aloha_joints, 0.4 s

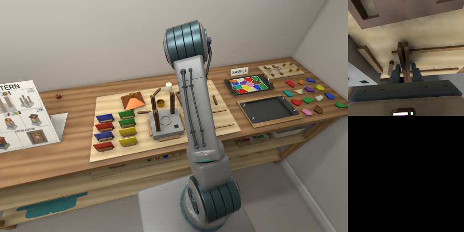R joints -2 41 -24 107 9 63 -23, 431 -134 37, -47 3 -88, -6 -100 0, 29. Torso joints 527. Camera -4 128 682, 60 -18 -78, -29 -96 0
[-0.037, 0.720, -0.427, 1.863, 0.160, 1.094, -0.408, 0.27, 0.527]

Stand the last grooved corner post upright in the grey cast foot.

[-0.035, 0.725, -0.423, 1.875, 0.163, 1.074, -0.410, 0.27, 0.527]
